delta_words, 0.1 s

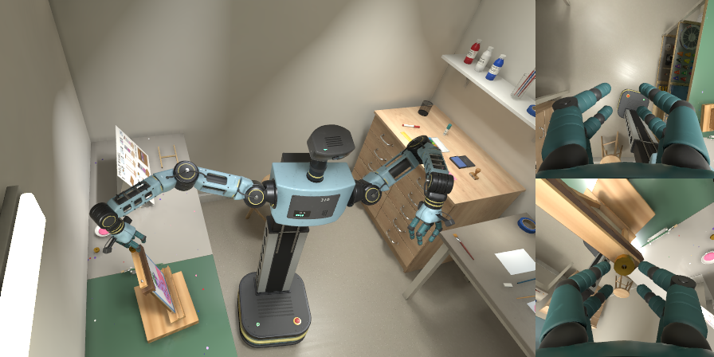R -365 1170 776, 27 95 19, -91 18 38, 35, tips 19 -26 131, 19 26 131, -19 25 131, -19 -25 131. L 672 978 753, 4 95 -31, -92 -9 -38, 36, tips 19 26 131, 19 -26 131, -19 -26 131, -19 26 131. Base. Camera 1589, 8 70 71, 99 -12 0

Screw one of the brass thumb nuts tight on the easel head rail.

R left 10 down 3 away 1 tipnear 8 ccw 33 tipright 4t500500500i500500500m500499500r500500500 L right 0 open 1t500500500i500499500m500500500r500500500 B500500500
